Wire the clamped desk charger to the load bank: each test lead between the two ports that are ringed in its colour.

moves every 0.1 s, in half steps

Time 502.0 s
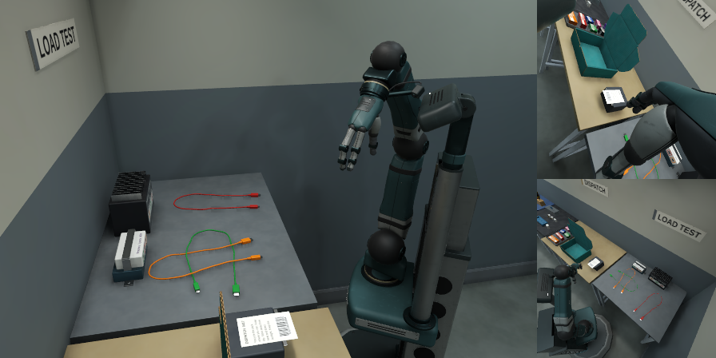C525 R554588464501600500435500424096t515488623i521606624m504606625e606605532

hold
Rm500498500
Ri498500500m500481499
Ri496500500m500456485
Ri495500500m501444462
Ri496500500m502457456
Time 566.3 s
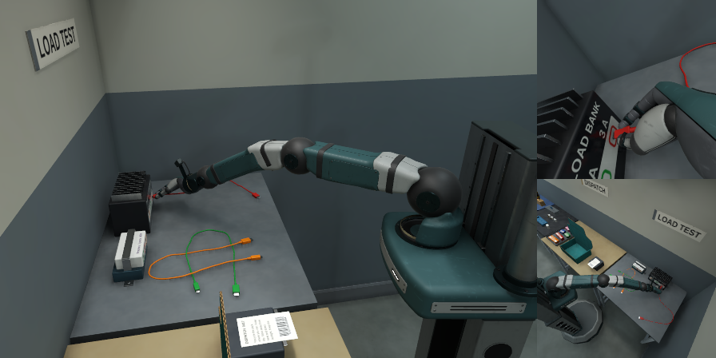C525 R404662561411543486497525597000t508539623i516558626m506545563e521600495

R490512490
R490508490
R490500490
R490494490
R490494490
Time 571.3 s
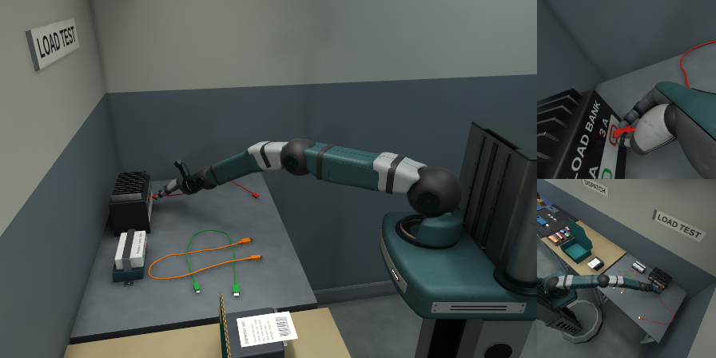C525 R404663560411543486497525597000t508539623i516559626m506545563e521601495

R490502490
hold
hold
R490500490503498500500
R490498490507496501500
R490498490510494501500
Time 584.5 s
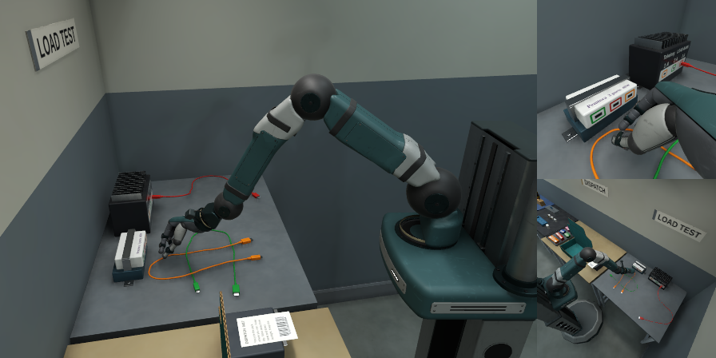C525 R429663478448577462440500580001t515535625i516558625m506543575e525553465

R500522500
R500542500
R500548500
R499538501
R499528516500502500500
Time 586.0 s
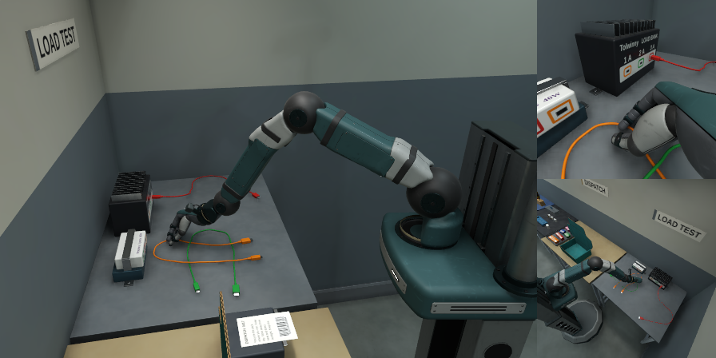C525 R426674509443577471455500589001t516535624i516558626m506543575e522566479

R521504573500512500500i499501500
R533504569500512500500
R543504565500512500500
R549504562500512500500i500500499
R549504559501512499500t495500500i500499500
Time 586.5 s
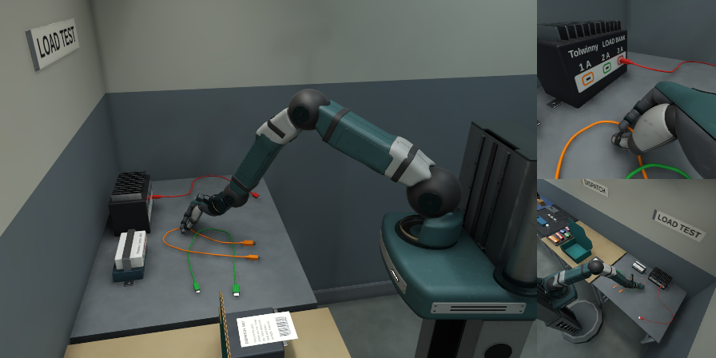C525 R434674525439576477465500594001t516535624i516559625m506543575e525566486

R550504560501512499500i500499500
R551504559500512500500i500500501
R557504553499512499500
R561504546500512497500
R567504538501510499500t495500499
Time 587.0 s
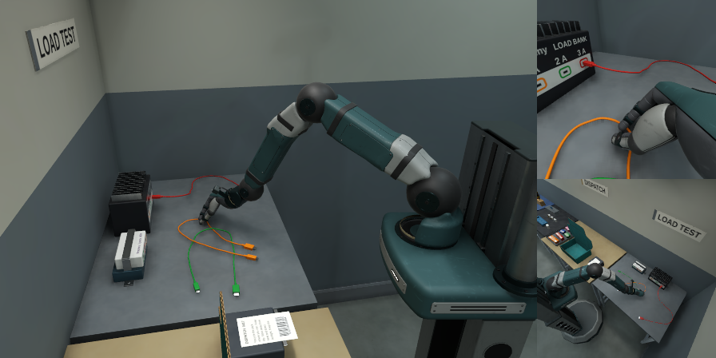C525 R447673539438576483474500597000t516535625i516558626m506543575e531563492

R571504530500510500500i500500499
R572504529500512500500
R571504528499512499500
R572504526500510497500
R572504526501510499500
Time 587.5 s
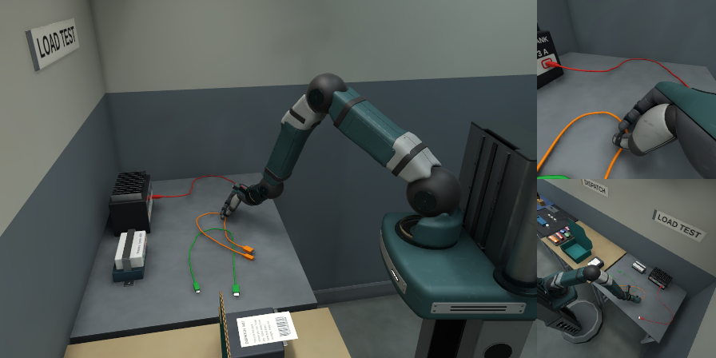C525 R464673546436576490484500599000t515536624i516558625m506543575e537558496

R572504523500512500500t496499500
R574506522499512499500t496498500
R575504518499512499500t499502499i500498499m500500499
R575504515500512500500t501507498i501493498m500500497
R574504516500512500500t502513496i502488496
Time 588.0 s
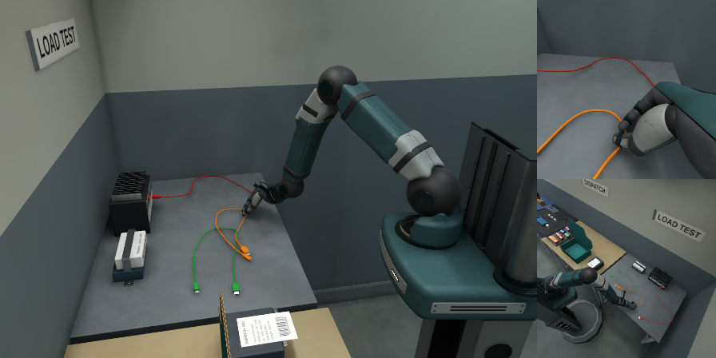C525 R482674551435576496494500600000t515538623i516555624m506544574e544555500

R574504516500512497500t502515494i503486494m500500497
R572502515500512497500t501511496i502490496m500500497
R571500513500512500500t500506498i501495498m500500497
R564494512500512500500t499503499i499498499m500500497
R557486511500510500500t500502500m500500497
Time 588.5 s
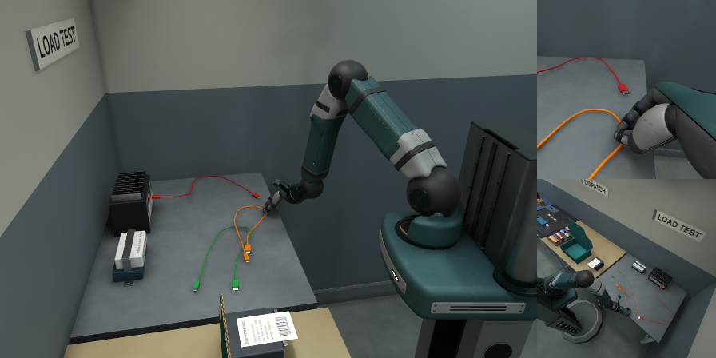C525 R500674554436576503505500600000t516541622i517552623m506544569e551552503

R534460508t499498501i499502501m500500497
R511434503t500494502i499506502m500500506
R501412501
R503406500500500500500t500496501
R504418501
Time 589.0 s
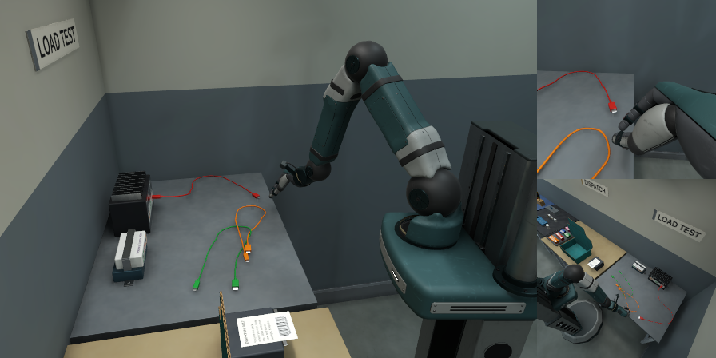C525 R504656556436576505508500600000t515536624i516558625m506544573e560538494

R503440500
R501468501
R500488500500500500500
hold
hold
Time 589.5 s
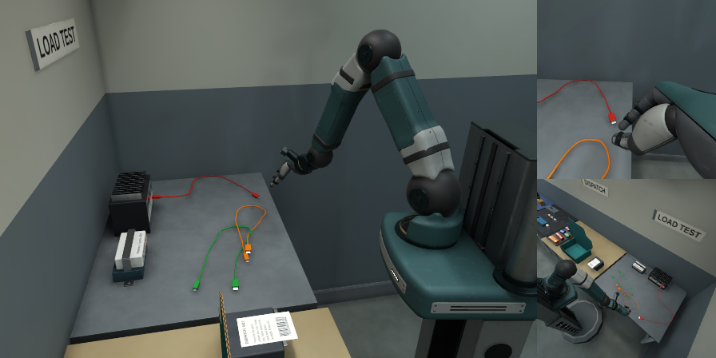C525 R505648556436577505508500600000t515536624i516558625m506544574e564533489

R487502479501492496500t500494500i499506500
R473502454503482489500t500483500i499517500
R458502425505470483500
R445504404505462480500
R435504389507454479500i500504500
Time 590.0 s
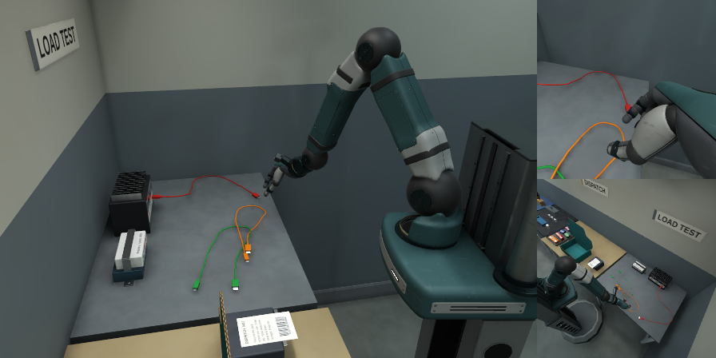C525 R498649542444583497489497599024t515520624i515574625m506544574e562531484

R430504378508450477500
R428506373510448479500
R425506371511446480500
R424506369511446480500
R425504368511446480500
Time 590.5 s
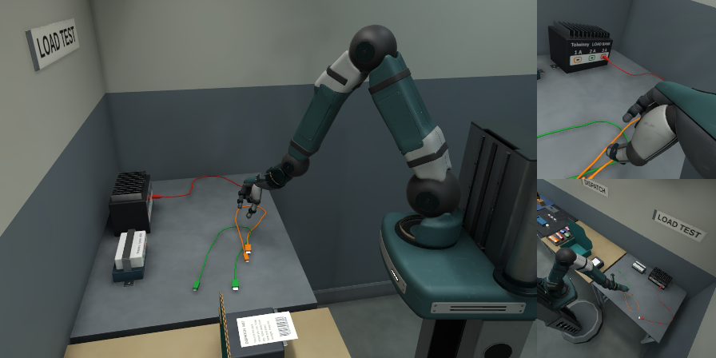C525 R481651511466593485445494583026t515519624i515575625m506544574e556530472

R425506368513446481500
R427508366513446484500
R428508371513448484500
R431510376513450487500
R437512385513454487500
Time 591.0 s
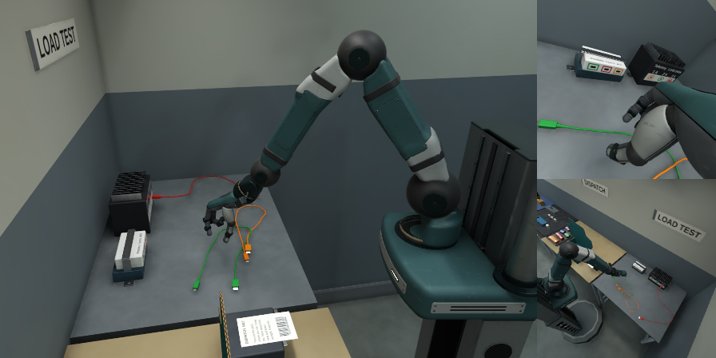C525 R464653479488598485413497549026t515519624i515575625m506544574e547532462

R445514396513458490500
R458514417510468493500
R470510439507478496500
R483506466503488497500
hold
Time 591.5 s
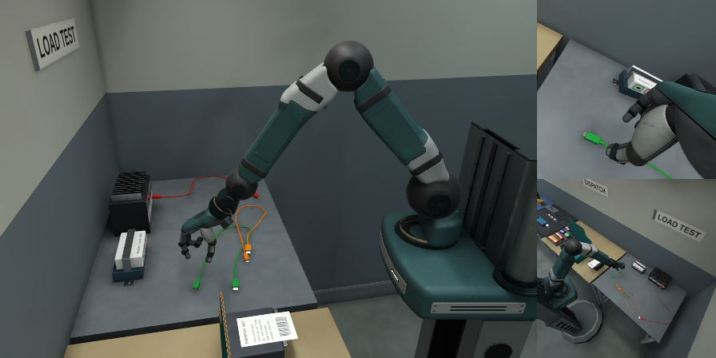C525 R455656462498600491403500524026t515519624i515575625m506544574e541536456

hold
hold
R497518494501498501500t500506500i500495500
R497538492503496500500
R494552492503494500500i500495500
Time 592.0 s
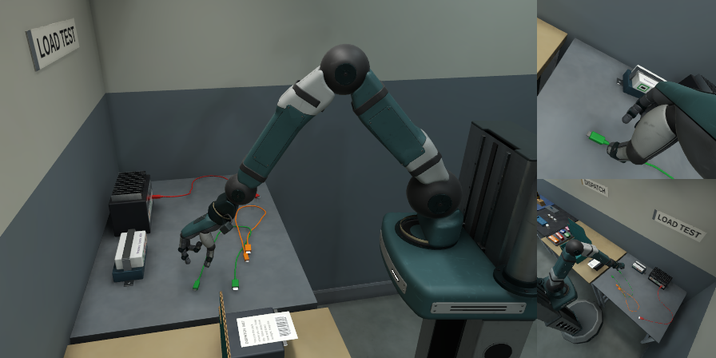C525 R455660461498600492403500523021t515522624i515572625m506544574e538538456

R494552492503494500500t500503499i500496499
R497546494t501512497i502487497m500500498
R499538496500498500500t500504499i500495499m499500500
R500532497t501512497i502488497m500500498
R499528499t499494502i499505502m500500501
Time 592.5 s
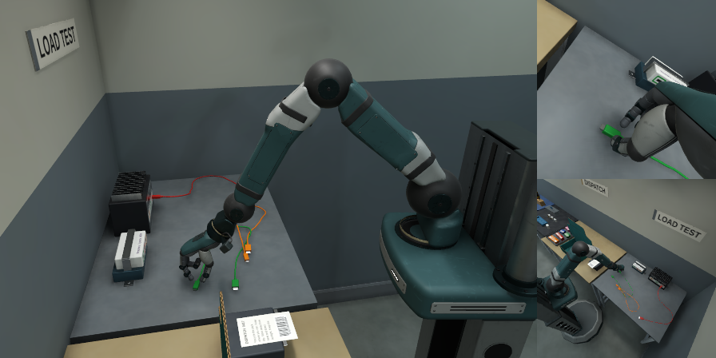C525 R454671459499600493402500520007t516531622i516562624m506544573e531545456

R500518500500500500500t499494502i499506502m500500501
hold
hold
Ri499503500
Rt500507500i499496500
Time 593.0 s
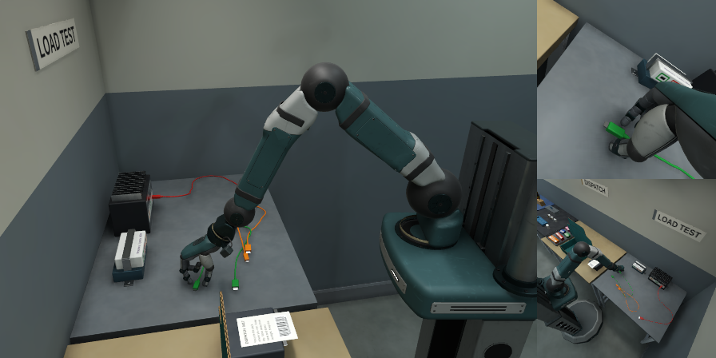C525 R454673459499600493402500520015t515526624i515567625m506544574e529546456

R500500500t500506500i500496500
Rt500506500i500495500
Rt500505500i501494500
Rt500504500i500495500
Rt500505500i501494500
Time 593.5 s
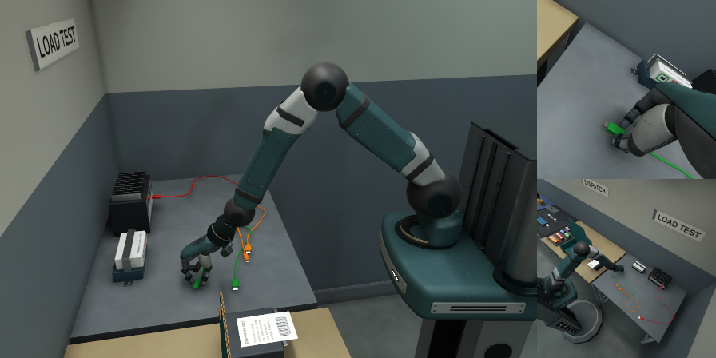C525 R454673459498600493402500520003t515534625i515560626m506544574e530546456

Rt500505500i501494500
Rt501503499i501496499
Rt501506497i501493497m500500497
hold
Rt500509498i501491498m500500497
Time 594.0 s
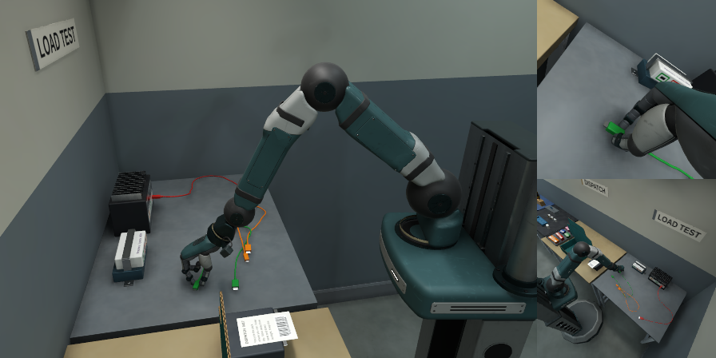C525 R454673459499600493402500520002t515535624i516558625m506544572e530546456

Ri501492498m500500497
hold
Rm500500497
hold
Rm500500497
R500502500497502500500
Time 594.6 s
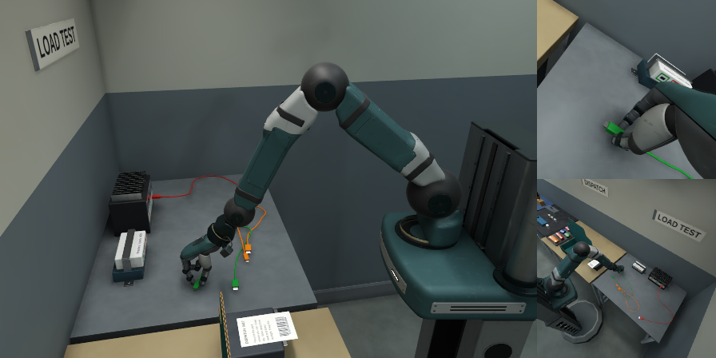C525 R454673459499600493402500520001t515535625i516558626m506544567e530546456

R500502503489516503500
R503502506477532506500
R504504507468546513500
R506504506462552519500
R509506506459552524500
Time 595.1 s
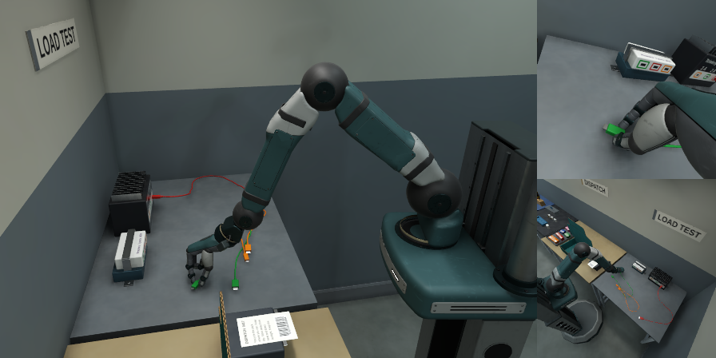C525 R454673459482594472414499552001t514535625i516559626m506544566e529546457

R509508506459550527500
R510510504461544532500t503508498m500500499
R509512503462538536500
R507512501465532536500
R507512501469526534500
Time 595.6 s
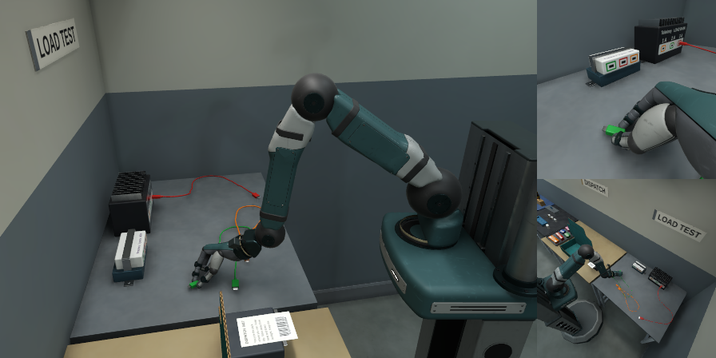C525 R455674459445571456437500578001t516535625i516559626m506544566e525552459

R506510503475520531500
R506508503482514527500
R504506501489508517500
hold
hold
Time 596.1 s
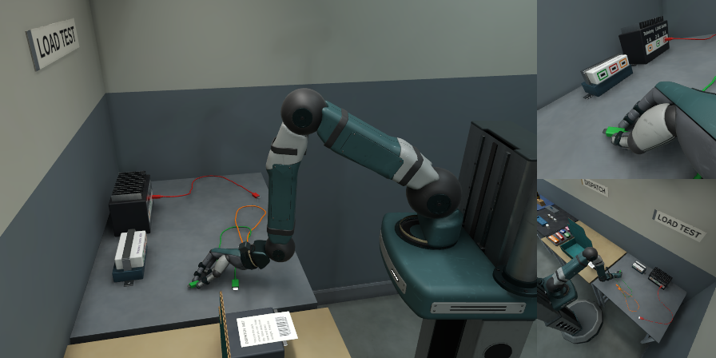C525 R455674460431556454444500583001t516535625i516559626m506544565e520560460

hold
R493492513500502500500
R486482528501506501500t499509497i501491497
R481476537500506503500m500500499
R482476538499508504500
R479478544499508504500
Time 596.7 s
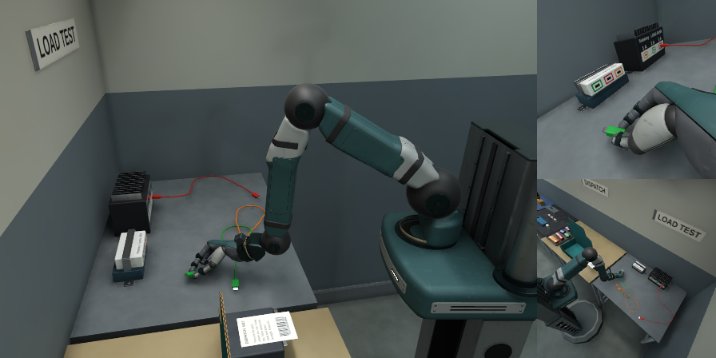C525 R452670466428554457448499585001t515535625i516558626m506544565e522558462

R475484554500510506500
R464488574499514507500
R454490595497518511500
R449490609496520513500
R447490616494520514500
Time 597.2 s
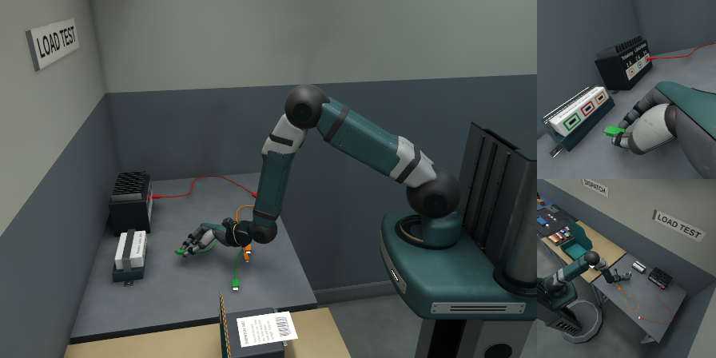C525 R441666486419548466460498591001t515535625i516558626m506544565e522561471

R449494618494520514500
R453500616496520513500
R457506615497518511500
R460510615497518511500
R463512615496518513500
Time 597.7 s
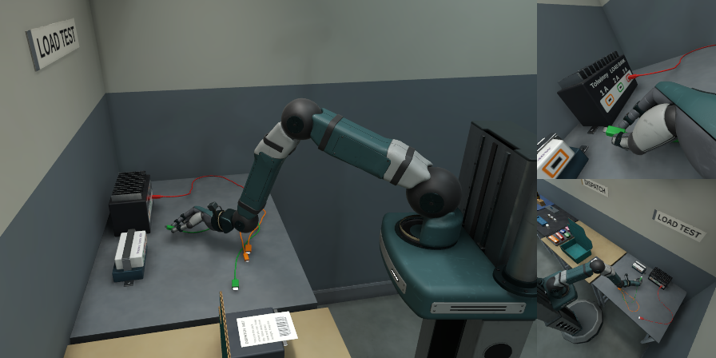C525 R428666516410537478475498597001t515535625i516558626m506544565e520572483

R463516615494516511500
R466516612496516510500
R467514602497514511500
R468514581497510509500
R468516555499506507500
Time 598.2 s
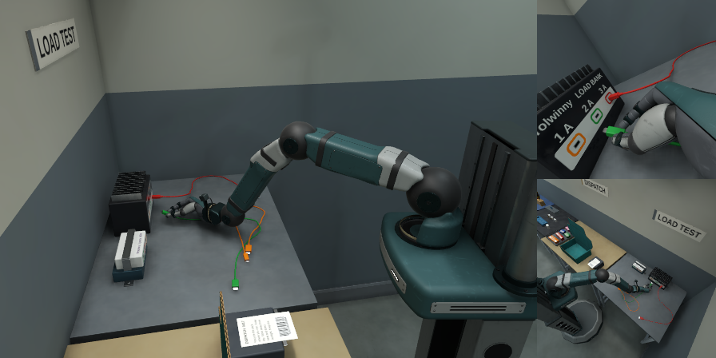C525 R418670541405527487487500599001t515535625i516558626m506544565e520589492

R466518529
R468520507500498500500
R479512499500498500500
hold
hold
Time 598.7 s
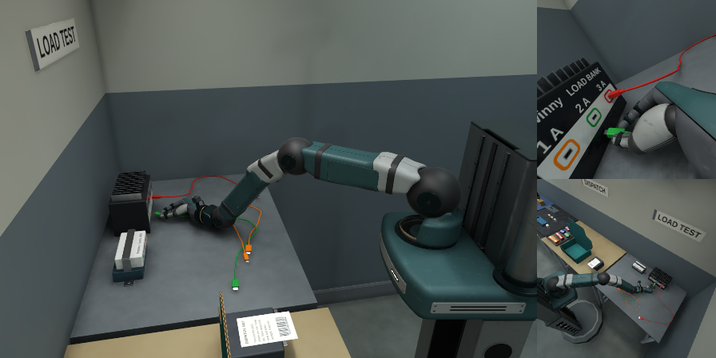C525 R411673545404526487487500599001t515535625i516558626m506544565e519599492

hold
R494502500
R490504499
R489504497
R490504499
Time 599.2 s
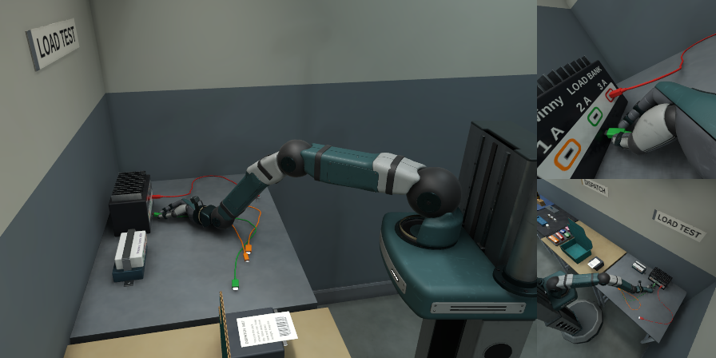C525 R410673545404526487486500599001t515535625i516558626m506544565e519600492

R490504499500500500500
R490504499
hold
Rt502509498
hold
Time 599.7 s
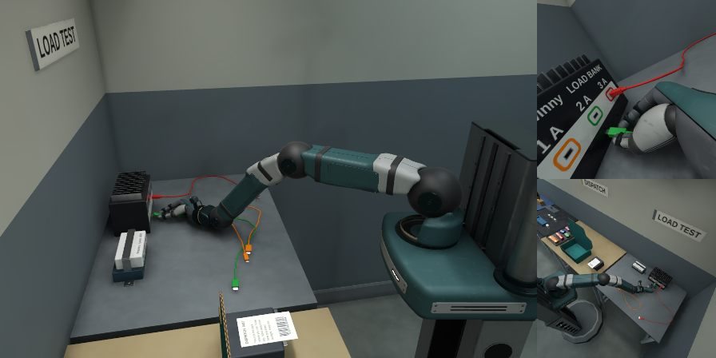C525 R410674545404526487486500599001t514535625i516558626m506544565e519601492

hold
hold
R499498499501500496500
R504492501501500490500t502510497i501490497m500501499
R507486504501500484500
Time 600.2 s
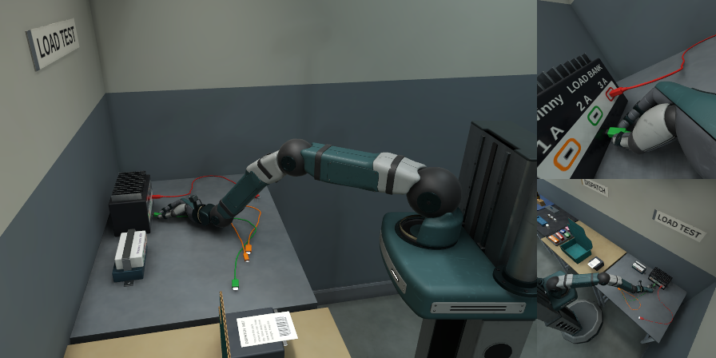C525 R410673545405530486486500599001t515535625i516558626m506544565e519599492

R507480504500498480500m500501498
R504476504498498479500
R501476504498498476500
R500476506497496475500
R500474506497496475500
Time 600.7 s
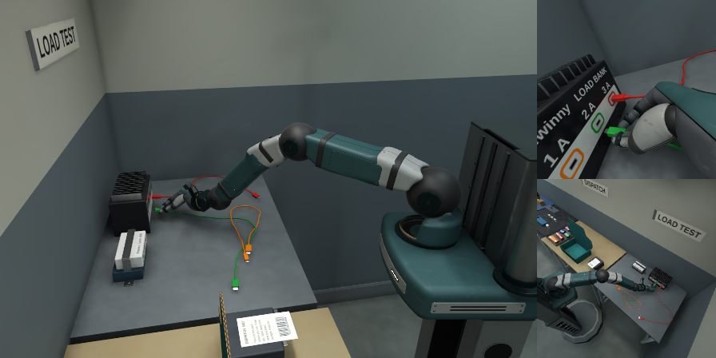C525 R411668546413547484484505599002t515535625i516558626m506545563e520588492

R497476503498496479500
R496480501498496482500
R493484501498496482500
R493486501498496484500
R496490501498498490500
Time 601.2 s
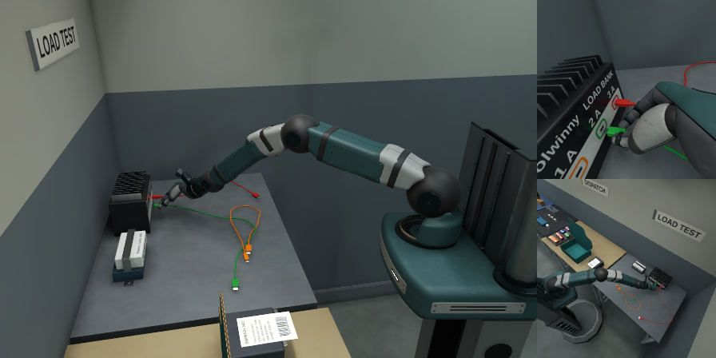C525 R410664547423561480482509598002t515535625i516558626m506545563e521583491

hold
hold
hold
R499496499507494499500
R497492500513490496500
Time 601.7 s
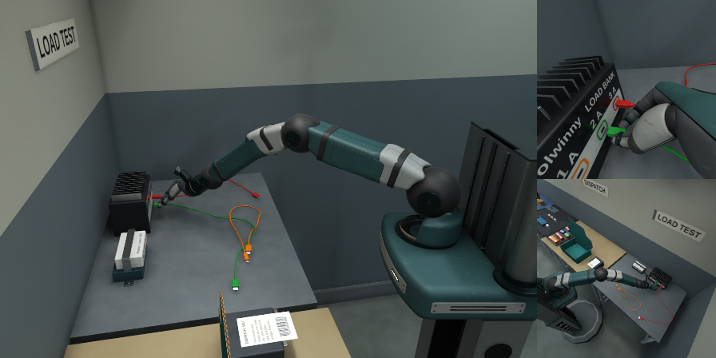C525 R410663547425563480481508598002t515535625i516558626m506545563e521583491

R497492500514490494500
R497494500511492497500
R496498501
R496502501
R496504501
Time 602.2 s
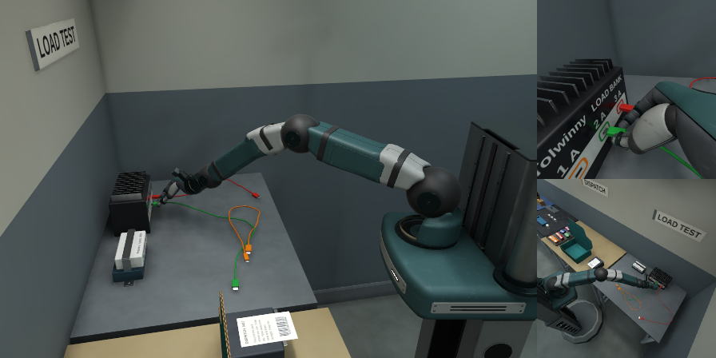C525 R409662547427566481476501597002t515535625i516559626m506545563e521583491

R496504501
R496504499
R496502499499502504500
R499502496499504513500
R501502496497508523500
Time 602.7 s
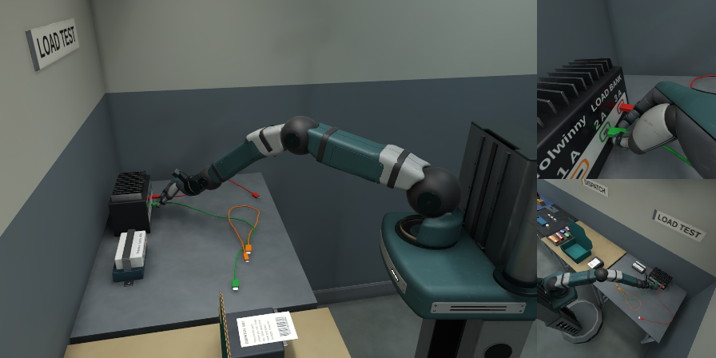C525 R409663547425563481477501597002t514536625i516558626m506545563e521584491

R503504494496508530500
R503504494495508531500
R503504494495508531500
R501502496495508531500
R501502496497504520500
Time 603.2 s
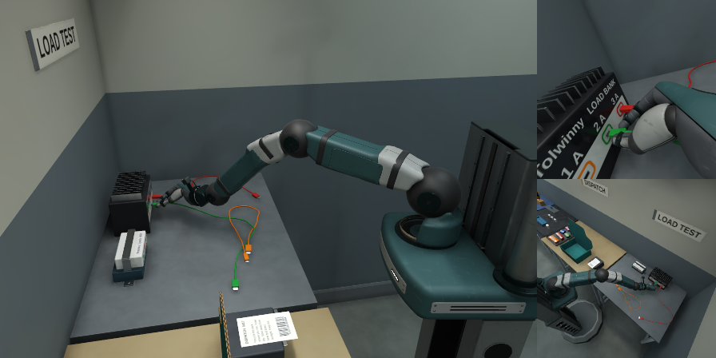C525 R409663546410541486484500599002t515536625i516559626m506545563e520587491

hold
hold
R499498499499500501500
hold
hold
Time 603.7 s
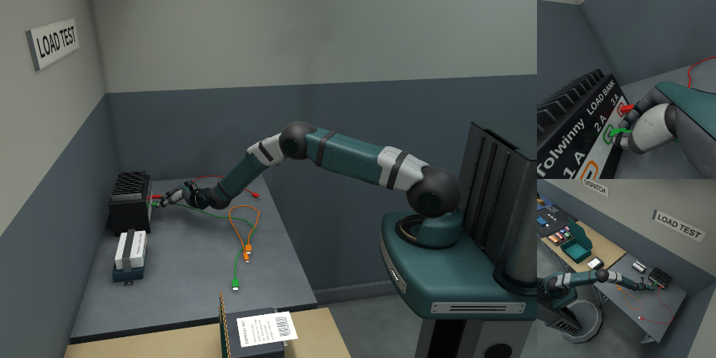C525 R409663546408537486485500599002t515535625i516559626m506545563e520588491

hold
hold
hold
hold
R497500500497500500500t501512496i502487496
R496500501494502500500t502518493i503482493m500499501
